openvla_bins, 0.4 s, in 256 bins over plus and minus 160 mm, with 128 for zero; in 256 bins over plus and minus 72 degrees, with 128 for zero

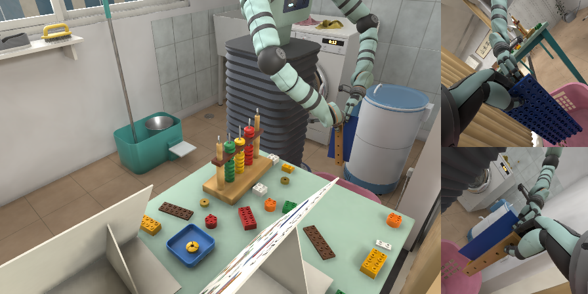R 489 -79 1216, 35 62 70, 55 -74 39, 7, tips 13 28 104, 21 47 105, 5 47 105. L 535 -116 1259, -18 95 25, 44 -15 89, 2, tips 13 -30 104, 19 -45 105, 6 -46 104. Base. Camera 1320, -3 -83 -55

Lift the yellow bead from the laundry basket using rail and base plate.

127 123 126 128 127 129 0 128 128 128 128 128 128 128 128 128 127 124 126 128 128 128 0 128 128 128 128 128 128 128 128 128 128 128 128
